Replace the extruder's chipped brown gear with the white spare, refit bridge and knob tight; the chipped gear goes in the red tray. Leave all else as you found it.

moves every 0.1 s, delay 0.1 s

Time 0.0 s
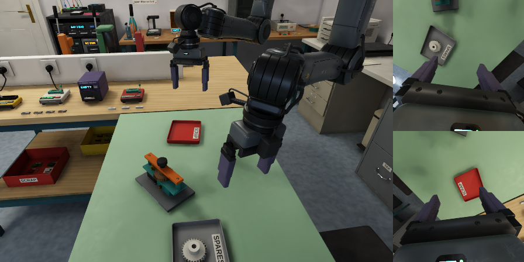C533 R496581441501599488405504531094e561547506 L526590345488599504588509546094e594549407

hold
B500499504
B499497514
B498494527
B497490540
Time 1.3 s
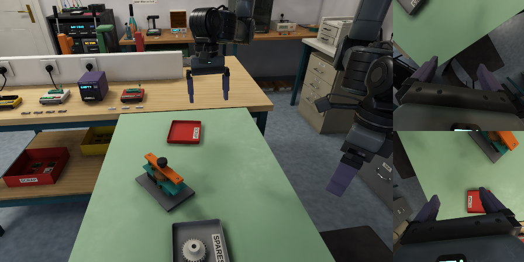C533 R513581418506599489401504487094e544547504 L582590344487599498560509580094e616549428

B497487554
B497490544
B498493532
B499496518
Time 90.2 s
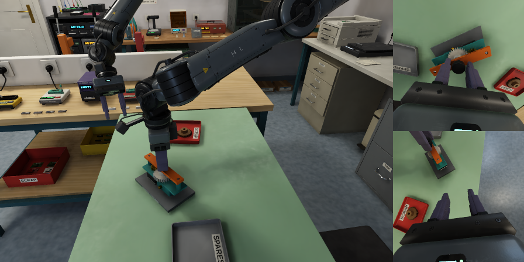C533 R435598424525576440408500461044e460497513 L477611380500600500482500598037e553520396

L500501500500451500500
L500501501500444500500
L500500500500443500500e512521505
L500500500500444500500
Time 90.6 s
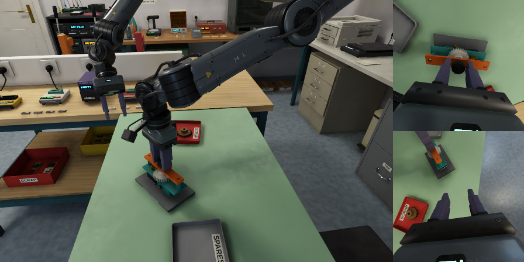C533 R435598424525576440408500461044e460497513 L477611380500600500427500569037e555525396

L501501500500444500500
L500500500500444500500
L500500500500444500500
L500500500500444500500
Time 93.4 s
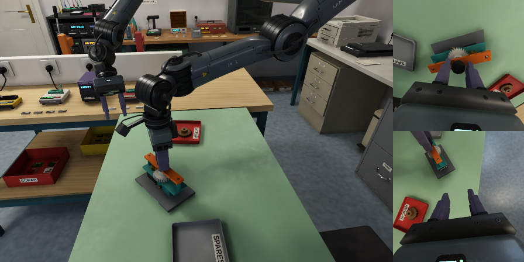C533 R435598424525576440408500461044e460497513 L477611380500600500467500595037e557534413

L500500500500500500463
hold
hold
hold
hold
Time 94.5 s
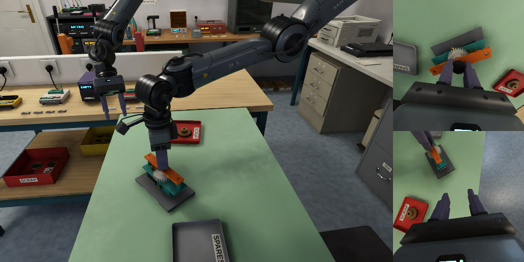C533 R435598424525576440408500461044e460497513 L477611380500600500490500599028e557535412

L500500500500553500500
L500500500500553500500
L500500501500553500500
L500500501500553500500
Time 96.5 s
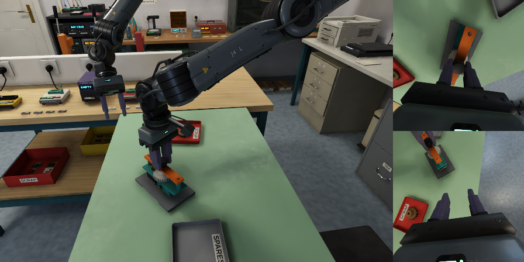C533 R435598424525576440408500461044e460497513 L477612380499600500430500429028e553520396

L501500500499553500500e500500500
L500500500499553500500e500502501
L500501500499553500500e500501501
L500500500499552500500e500501501
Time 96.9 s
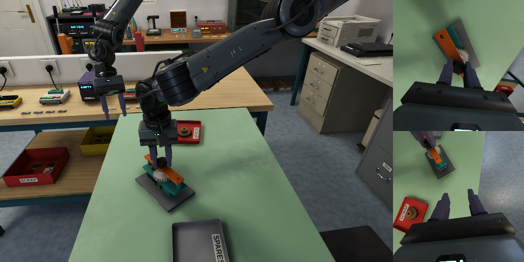C533 R435598424525576440408500461044e460497513 L477612380500600500400500501028e552520396

L500500500500552500500e501502500
L500500500500552500500e500501500
L500500500500553500500e501501500
L500501500500553500500e500500500
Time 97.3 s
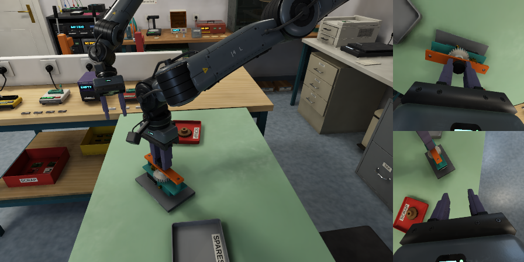C533 R435598424525576440408500461044e460497513 L477612380500600500431500573028e552520396

L500501500500549500500e500501501
L500500500500531500500
hold
hold
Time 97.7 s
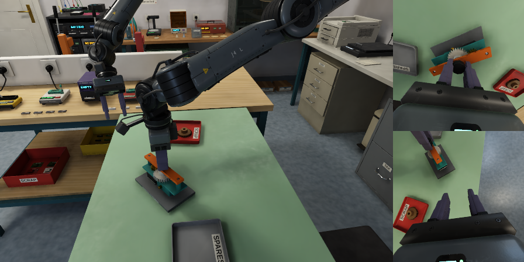C533 R435598424525576440408500461044e460497513 L477612380500600500482500598028e553520396

hold
hold
L500500500500500500510
hold
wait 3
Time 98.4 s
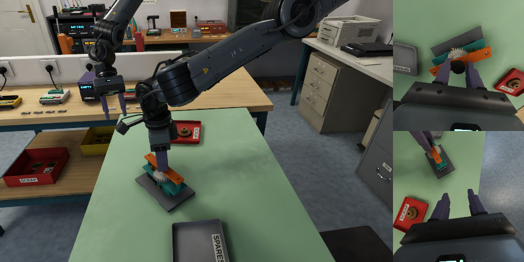C533 R435598424525576440408500461044e460497513 L477612380500600500482500598038e553520396

hold
L500500500500487500500
L499500500500464500500
L500501500500449500500
L500501500500444500500e512520503
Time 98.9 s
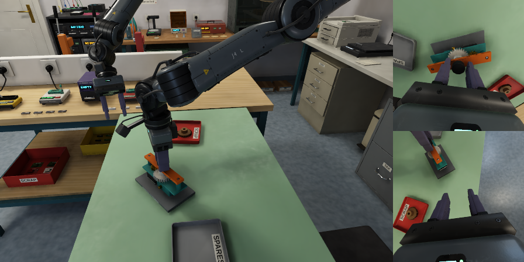C533 R435598424525576440408500461044e460497513 L477612380500600500458500591038e553522396

L500500500500444500500
L501500500500444500500
L500500500500444500500
L500501500500443500500
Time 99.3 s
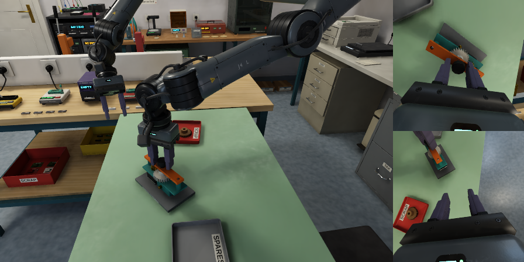C533 R435598424525576440408500461044e460497513 L477612380500600500404500528038e558530398

L500500501500443500500
L500500501500444500500
L500500500500445500500
L500500499499444500500
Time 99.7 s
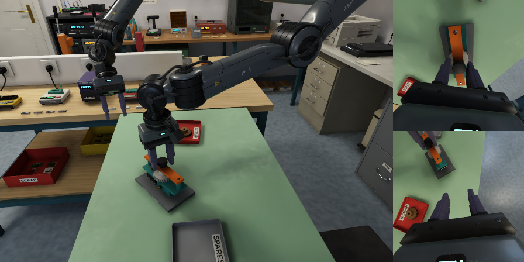C533 R435598424525576440408500461044e460497513 L477612381499600501416500445038e562537403

L500500500500444499500
L499500501500444500500
L500500500499444500500
L500501500500444500500
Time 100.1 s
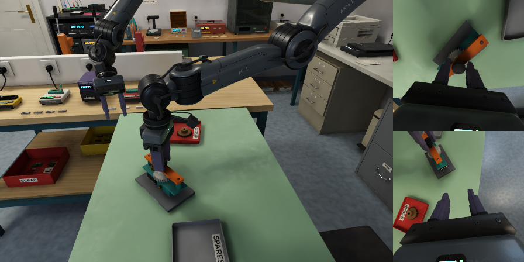C533 R435598424525576440408500461044e460497513 L477612380500600500487500401038e562539408

L500500500500444500500
L500499499500445500500e487488509
L500500500500444500500e488488507
L500500500500444499500e494494502
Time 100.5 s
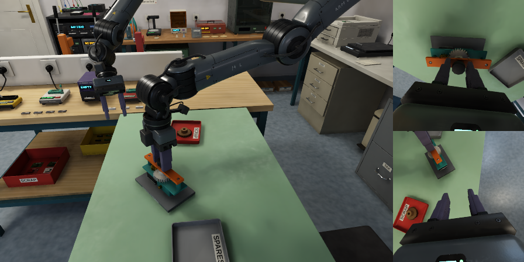C533 R435598424525576440408500461044e460497513 L477612380499600500566501425038e558536412

L501500499500444499500e498498500
L500500499500444500500e500500500
L499499501500444500500e501501500
L500500500500444500500e501501500
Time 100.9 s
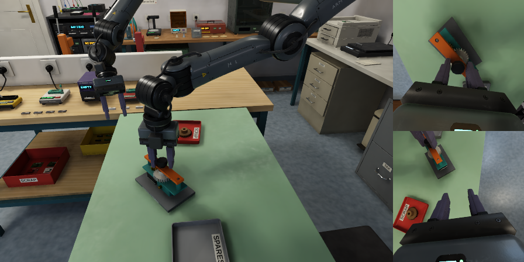C533 R435598424525576440408500461044e460497513 L477612380500600500600500501038e556534413

L500500500500443500500e500500500
L500500500500443500500e500499500
L499500500500444500500e500500500
L500500500500444500500e500501500
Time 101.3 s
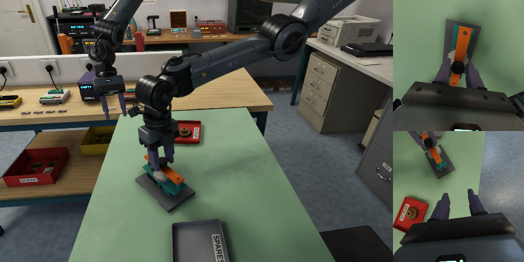C533 R435598424525576440408500461044e460497513 L477612380500600500565500576038e556534413

L500500500500443500500e500501500
L500500500500443500500e500500500
L500500500500456500500e500500500
L500500500500479500500
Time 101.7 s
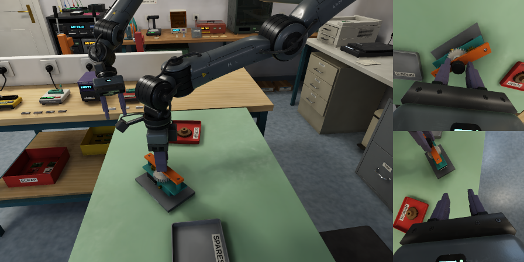C533 R435598424525576440408500461044e460497513 L477612380500600500485500599038e556534413

hold
hold
L500500500500500500462
hold
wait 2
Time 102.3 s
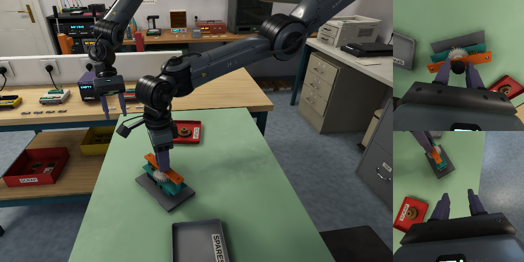C533 R435598424525576440408500461044e460497513 L477612380500600500466500594038e556534413

hold
hold
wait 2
L499500500500524500500
L499500500500547500500
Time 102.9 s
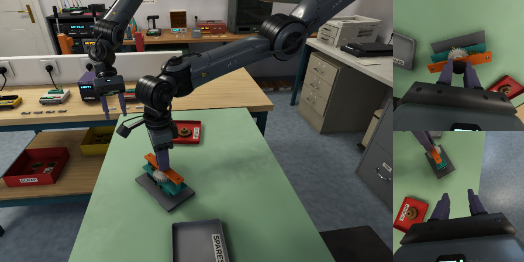C533 R435598424525576440408500461044e460497513 L477612380500600500466500594028e556534413

L499500500500554500500
L500500500500555500500
L500500500500555500500
L500500501500555500500
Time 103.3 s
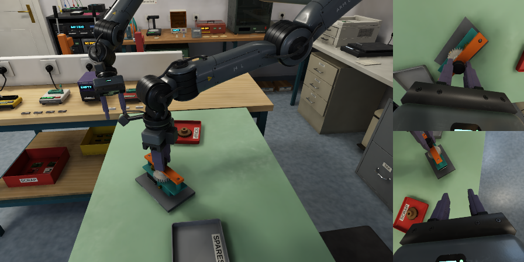C533 R435598424525576440408500461044e460497513 L477612380500600500541500591028e560538410

L499500501500555500500
L500500501500554500500e502498487
L500500501500554500500
L500500501500555500500
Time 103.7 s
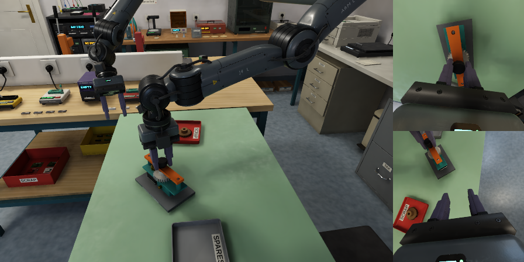C533 R435598424525576440408500461044e460497513 L477612380500600500595500531028e562538406

L500500501500555500500
L500500501500554500500e493486487
L500500501500554500500
L500500501500555500500
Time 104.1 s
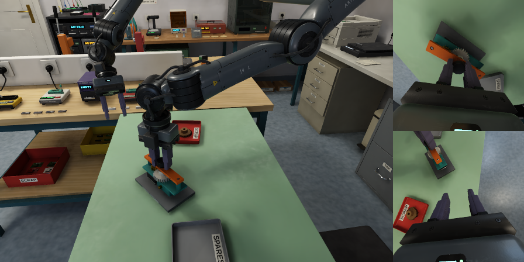C533 R435598424525576440408500461044e460497513 L477612380500600500587500451028e560533400

L501500501500554500500
L501500501500554500500
L501500501500554500500
L501500501500555500500
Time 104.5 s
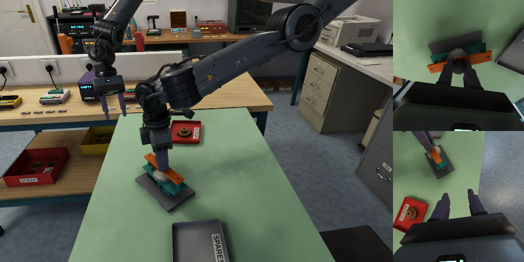C533 R435598424525576440408500461044e460497513 L477612380500600500522500402028e556526396

L501500501500555500500
L501500500500554500500e496493501
L501500500500554500500e500500501
L501500500499555500500e502503500
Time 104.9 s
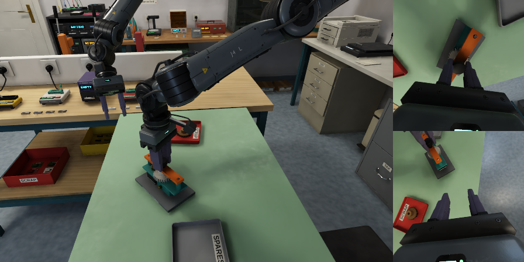C533 R435598424525576440408500461044e460497513 L477612380499600500442500418028e552520396

L501500500499555500500e500501500
L500500500499554500500e500501500
L500500500499554500500e500501500
L500500500499554500500e501501500
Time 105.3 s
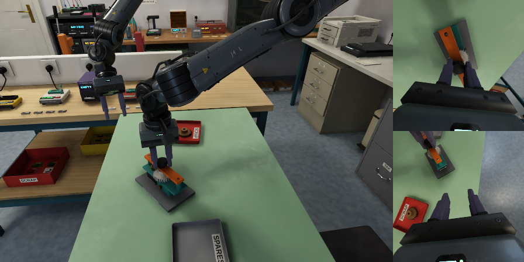C533 R435598424525576440408500461044e460497513 L477612380500600500401500488028e552520396

L500500500500555500500e501502500
L500500500500553500500e501502500
L500500500500545500500e502503500
L500500500500536500500
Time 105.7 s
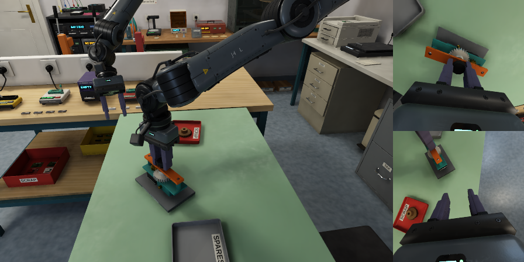C533 R435598424525576440408500461044e460497513 L477612380500600500423500564028e553521396

L500500500500528500500
L500500500500523500500e501501500
L500500500500519500500
L500500500500516500500e502503500
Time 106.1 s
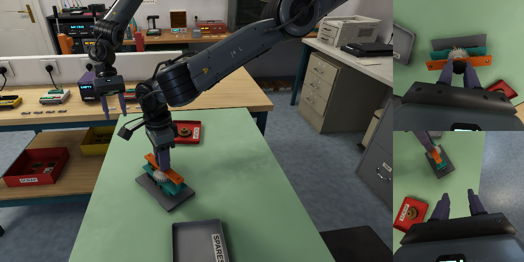C533 R435598424525576440408500461044e460497513 L477612380500600500458500591028e553521396

L500500500500510500500
hold
hold
hold
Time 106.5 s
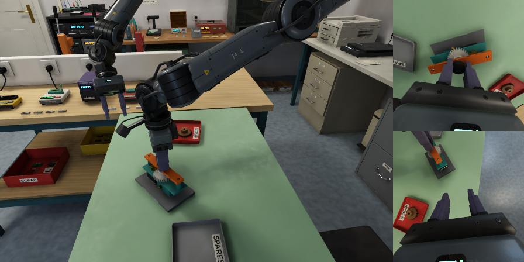C533 R435598424525576440408500461044e460497513 L477612380500600500470500596028e553521396

hold
L500500500500502500518
hold
hold
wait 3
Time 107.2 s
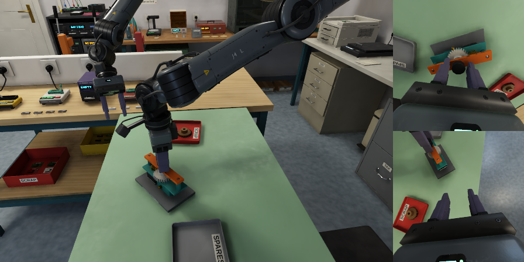C533 R435598424525576440408500461044e460497513 L477612380500600500472500596046e553521396

hold
hold
L500489500
L500477500500500501500
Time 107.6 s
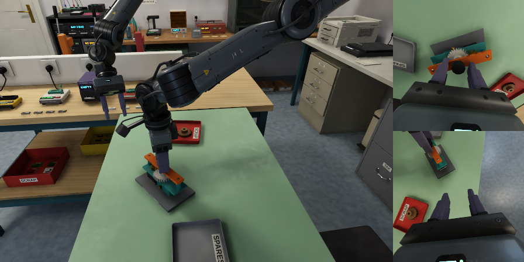C533 R435598424525576440408500461044e460497513 L477612380500600500472500596046e553521396

L505472499499499505500e517515484
L513475498497499508500
L520484498496500511500
L521492498497499513500
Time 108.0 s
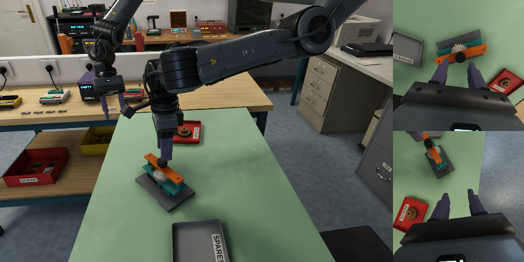C533 R435598424525576440408500461044e460497513 L480600380491600496472501596046e561528390

L523495497496499515500
L524494497495499516500
L525494497495499517500
L525494498495499518500
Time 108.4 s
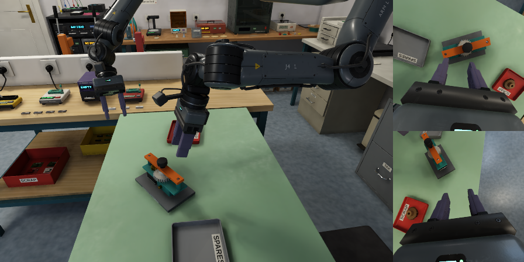C533 R435598424525576440408500461044e460497513 L491597379468594489470501595046e584545386

L525493498495499518500
L524492498496500517500e567501482
L520493498497500514500
L515495499497500511500
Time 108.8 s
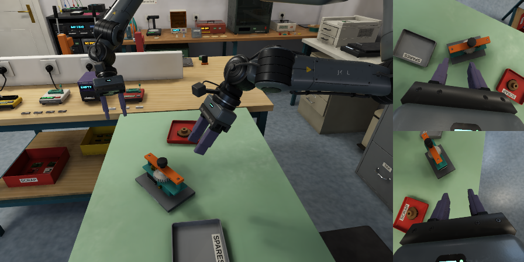C533 R435598424525576440408500461044e460497513 L501594378446582482469500595046e614550378

L509497499498500507500
L505498499499500504500
hold
hold
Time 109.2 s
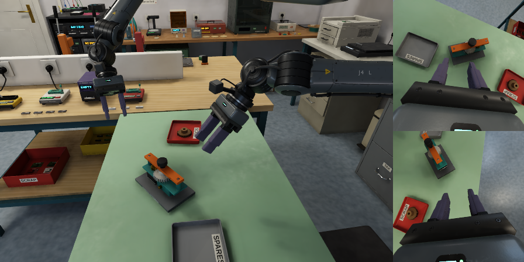C533 R435598424525576440408500461044e460497513 L505593378439577480469500595046e626547375

hold
hold
hold
hold
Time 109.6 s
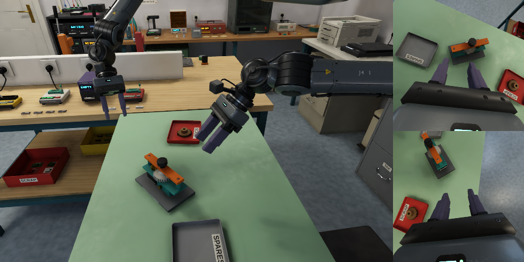C533 R435598424525576440408500461044e460497513 L505593378439577480469500595046e626547375

hold
hold
hold
hold
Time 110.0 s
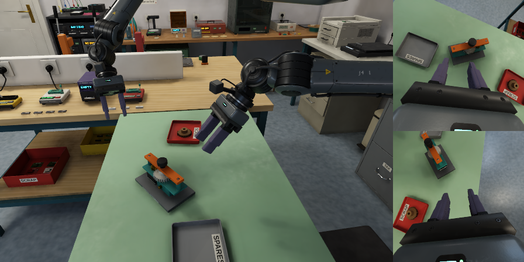C533 R435598424525576440408500461044e460497513 L505593378439577480469500595046e626547375

done
